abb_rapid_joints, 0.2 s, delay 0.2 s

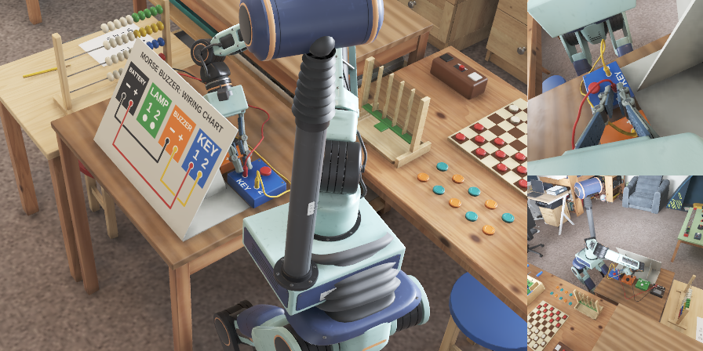R joints 33 61 54 101 152 -88 39, 332 48 778, -72 2 -70, 3 100 -1, 10. Torso joints 233. Base. Camera -929 705 2110, 63 -36 -69, -46 -89 4
MoveAbsJ [33.2,60.7,54.2,100.7,151.7,-87.9,38.8], vmax, fine, tool0;
g_MoveTo 10.3;
Set_torso [233.5];
Set_base [0.0,0.0,0.0];

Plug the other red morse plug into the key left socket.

MoveAbsJ [33.6,60.8,54.1,101.0,151.5,-87.0,38.8], vmax, fine, tool0;
g_MoveTo 21.5;
Set_base [0.1,0.1,0.0];
